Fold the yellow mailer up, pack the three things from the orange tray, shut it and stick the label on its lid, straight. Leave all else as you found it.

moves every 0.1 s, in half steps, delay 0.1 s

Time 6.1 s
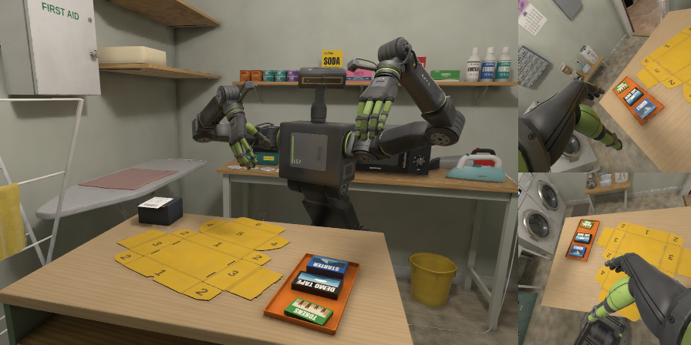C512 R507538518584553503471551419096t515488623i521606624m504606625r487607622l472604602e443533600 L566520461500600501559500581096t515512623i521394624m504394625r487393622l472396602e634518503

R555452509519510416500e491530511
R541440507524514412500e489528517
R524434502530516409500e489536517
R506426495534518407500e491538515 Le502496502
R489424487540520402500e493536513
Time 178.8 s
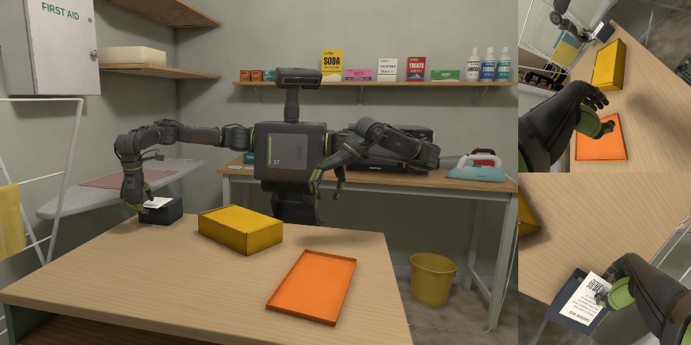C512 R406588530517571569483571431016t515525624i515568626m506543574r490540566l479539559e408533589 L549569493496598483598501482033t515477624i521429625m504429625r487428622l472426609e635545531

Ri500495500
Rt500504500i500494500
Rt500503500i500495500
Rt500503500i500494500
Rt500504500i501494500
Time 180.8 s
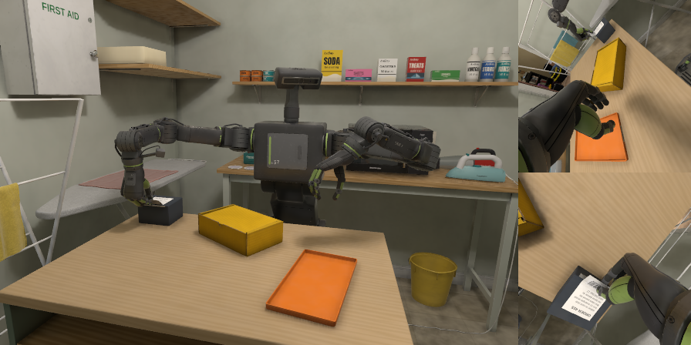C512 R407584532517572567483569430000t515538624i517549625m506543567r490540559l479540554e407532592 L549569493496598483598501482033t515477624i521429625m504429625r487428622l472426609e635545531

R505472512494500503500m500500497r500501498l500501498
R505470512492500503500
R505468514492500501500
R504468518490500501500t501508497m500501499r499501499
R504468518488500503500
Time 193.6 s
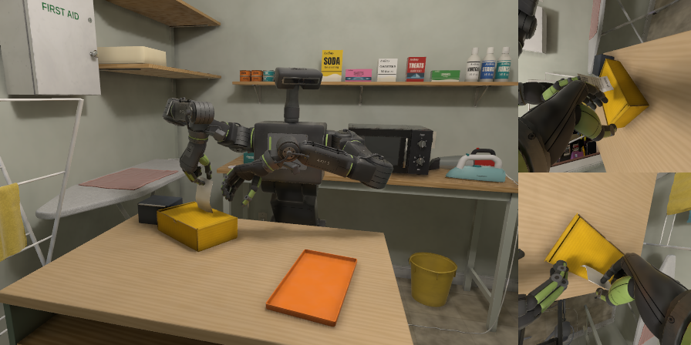C512 R456564522531576557430559459003t515534624i516559625m506544574r490540566l479539560e424513574 L481576503453579460571507429047t515484624i521422626m504422625r487422622l472420609e591556514

L491496487489500513500
L498496496
Ri499501501 L502498502498500500500
hold
hold
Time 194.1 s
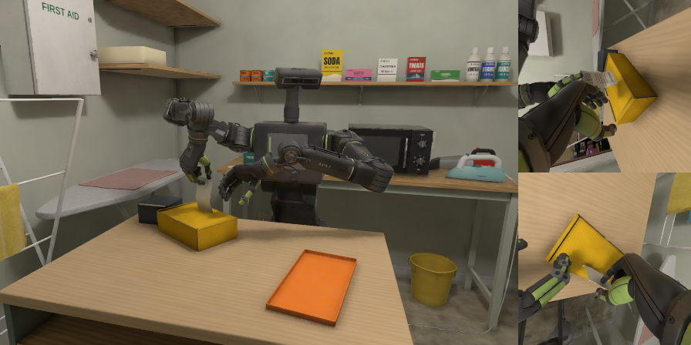C512 R456564522531576556430559459004t515534624i515561626m506544574r490540566l479539560e424513574 L480575501449574456570507429047t515484624i521422626m504422625r487422622l472420609e591558514

R502490502
R504482504e508484501
R509484509498500498500e505480508
R513490515496502496500i500499500e497484514
R516496517494502497500
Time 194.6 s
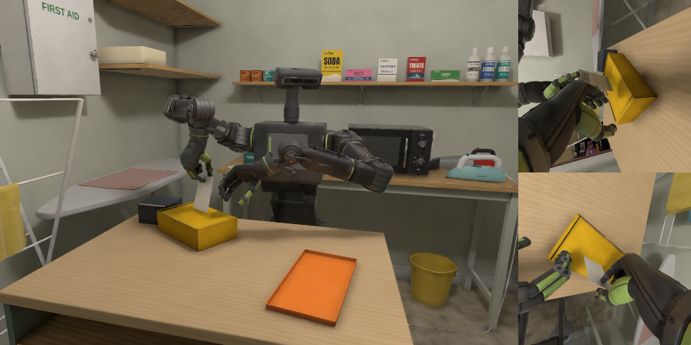C512 R457561523533577555431559459003t515534624i515561626m506544574r490540566l479539560e424510576 L480575501449574456570507429047t515484624i521422626m504422625r487422622l472420609e591558514

R516498517496502496500
R509498511498502496500
Ri500500499
hold
hold
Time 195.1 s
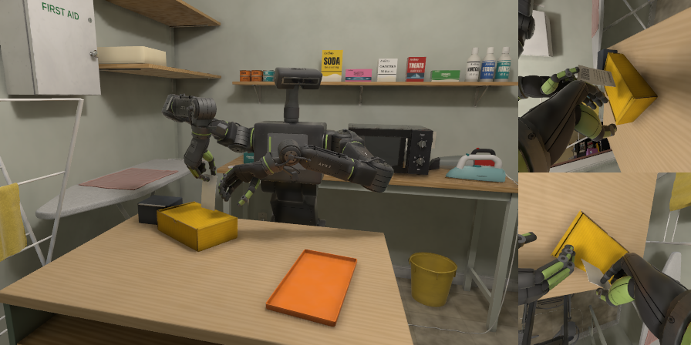C512 R459561525535577553432560458003t515534624i516559625m506544574r490540566l479539560e423510578 L480575501449574456570507429047t515484624i521422626m504422625r487422622l472420609e591558514

hold
hold
hold
Ri499501501
hold
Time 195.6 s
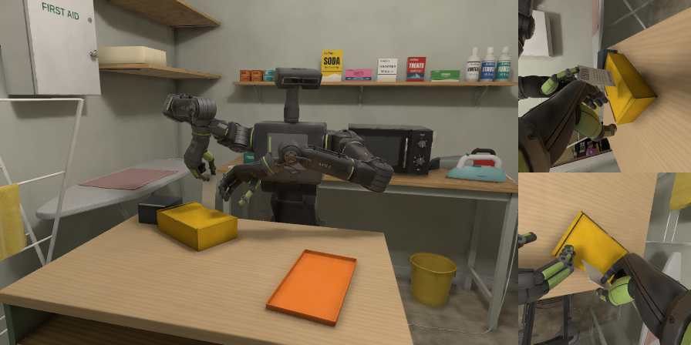C512 R459561525535577553432560458003t515534624i516560625m506544574r490540566l479539560e423510578 L480575501449574456570507429047t515484624i521422626m504422625r487422622l473420609e591558514

hold
hold
hold
hold
hold
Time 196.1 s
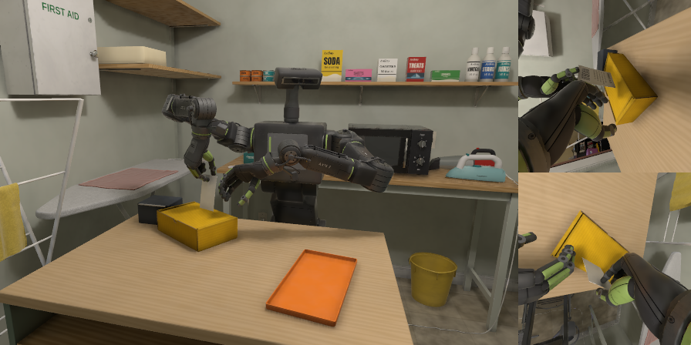C512 R459561525535577553432560458003t515534624i515561626m506544574r490540566l479539560e423510578 L480575501449574456570507429047t515484624i521422626m504422625r487422622l472420609e591558514

Ri500499500
R504498504i500499499
R509498511
R512498517
R512498519
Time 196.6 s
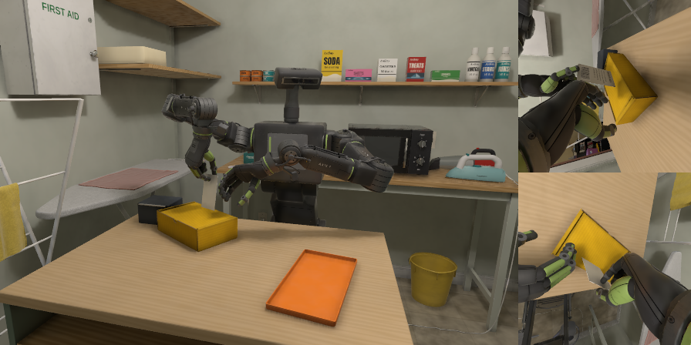C512 R460562527535577553432560458003t515534624i516559625m506544574r490540566l479539560e422509579 L480575501449574456570507429047t515484624i521422626m504422625r487422622l473420609e591558514

R512498517
R511500515
R509502513i499501501
R507504507
R506506503
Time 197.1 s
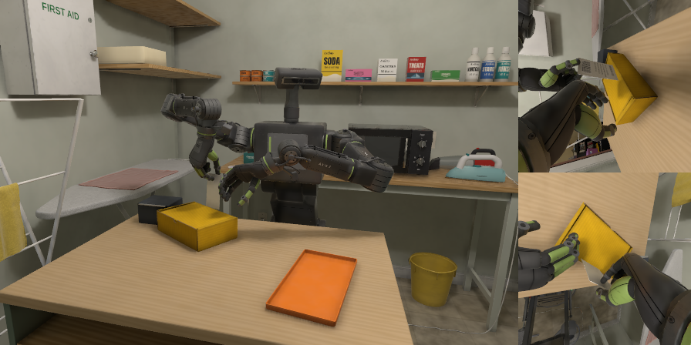C512 R462562530535577553432560458003t515534624i515560626m506544574r490540566l479539560e421509580 L480575501449574456570507429047t515484624i521422626m504422625r487422622l472420609e591558514

R506508499
R504508496
R499504490
R493502489
R489500487i500500499
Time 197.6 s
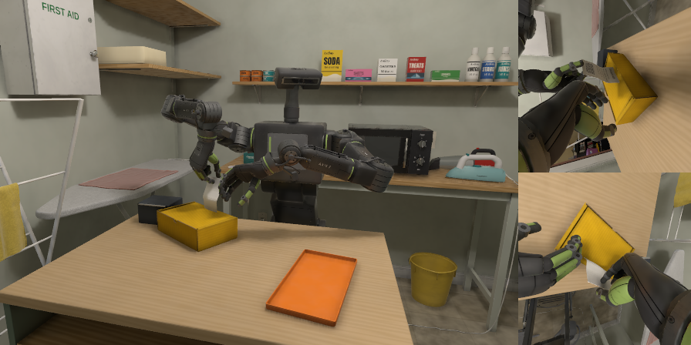C512 R462564527535577553432560458003t515534624i515560626m506544574r490540566l479539560e422511579 L480575501449574456570507429047t515484624i521422626m504422625r487422622l472420609e591558514

R485500485
R485500485
R485502485
R485502485
R485502485
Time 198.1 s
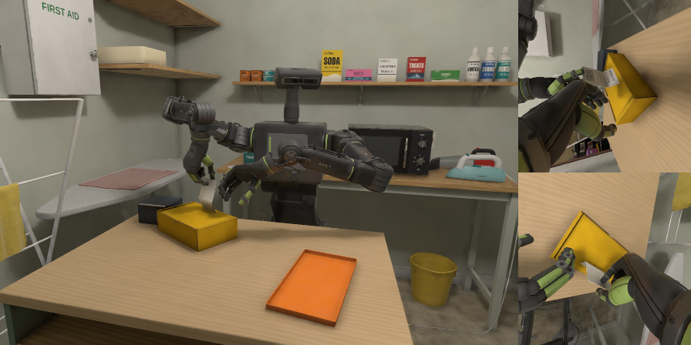C512 R457565523535577553432560458003t515534624i516560625m506544574r490540566l479539560e422512577 L480575501449574456570507429047t515484624i521422626m504422625r487422622l472420609e591558514

R484504483
R485506485i499501501e507500491
R485508485
R487508485
R487510487
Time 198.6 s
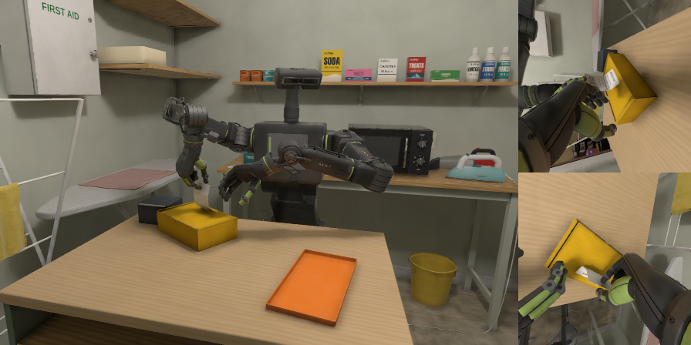C512 R452568518535577553432560458004t515534624i515561626m506544574r490540566l479539560e423513575 L480575501449574456570507429047t515484624i521422626m504422625r487422622l473420609e591558514

R489508489i500499500
hold
R500500500
Ri500499499
hold
